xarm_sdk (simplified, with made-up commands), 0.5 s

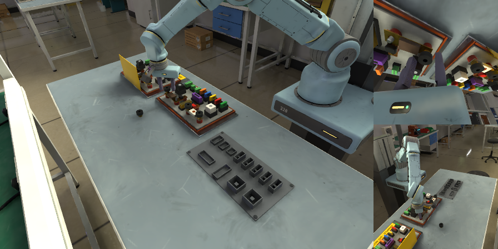R 519 -395 67, 0 0 -100, 64 -77 0, 41. Base. Camera 871 320 533, -41 -64 -65, -81 58 -6
arm.set_servo_cartesian([519.1, -394.6, 67.2, -179.8, 0.0, 39.8])
arm.set_gripper_position(483)
base.move(0.0, 0.0, 0.0)

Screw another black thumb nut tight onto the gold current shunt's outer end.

arm.set_servo_cartesian([525.7, -376.3, 67.7, -180.0, -0.2, 103.0])
base.move(0.0, 0.2, 0.0)
